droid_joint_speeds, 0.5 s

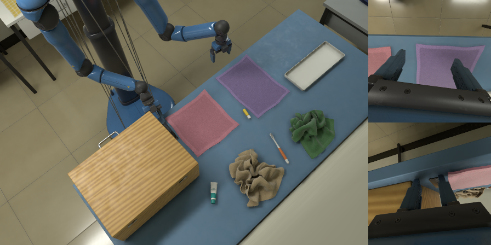R joints -44 0 78 -41 -49 62, 490 28 838, 73 2 -68, -2 100 0, 36. L joints 43 13 102 0 -115 -43, 386 504 984, 0 0 -100, 0 100 0, 94. Torso joints 787. Base. Camera 1276 -159 2425, -40 17 -90, 52 85 -7

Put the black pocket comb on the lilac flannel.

[-0.05, 0.05, -0.07, -0.03, -0.02, 0.06, 0.62, 0.00, 0.00, -0.01, 0.00, 0.00, 0.00, 0.00, 0.000, 0.000, 0.000, 0.000]
